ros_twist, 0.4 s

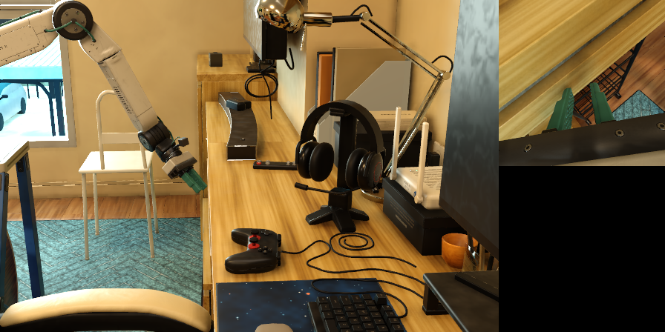R 341 -768 30, -38 -64 -67, -87 50 1, 25. Camera -1417 -784 651, 95 -8 -30, -8 -100 0

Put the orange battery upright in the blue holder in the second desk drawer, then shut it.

twist: {linear: {x: -0.002, y: -0.012, z: 0.002}, angular: {x: -0.01, y: 0.00, z: -0.01}}
gripper: {position: 0.026}
